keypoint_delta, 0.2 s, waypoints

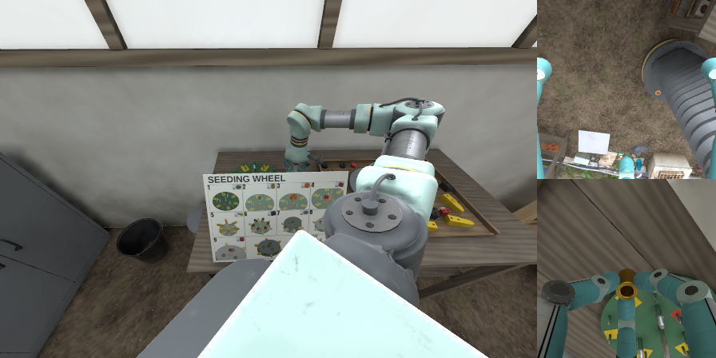R 108 511 522, 1 100 0, -95 1 -32, 17, tips 0 -16 146, 14 8 146, -14 8 147. L -484 235 76, 0 100 0, 64 0 77, 142, tips 0 82 147, 71 -41 147, -71 -41 147. Base. Head -50 46. Camera 1444, 0 72 69, 100 0 0

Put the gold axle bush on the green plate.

R416497528486500498515499506t500505498i493497497m507495496 L500500500500500500500500500 B500500500
